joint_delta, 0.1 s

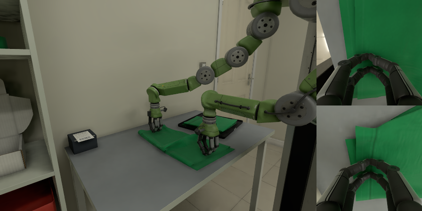R joints 3 38 9 32 152 95 12, 622 -228 819, 0 0 -100, -73 69 0, 0, tips 19 -3 146, 18 6 146, -18 7 145, -18 -3 146. L joints -41 -30 50 72 144 111 -39, 319 -9 817, 1 0 -100, 73 -69 1, 0, tips 18 3 146, 18 -7 146, -18 -3 146, -18 7 146. Torso joints 803. Base. Camera 396 747 1232, 20 -95 -24, -98 -20 -2

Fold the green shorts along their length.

R502523481482507481506500t500523485i500465476m500467478r500532476 L501491499505501499501501t500476485i500535477m500534477r500466477 B500500500
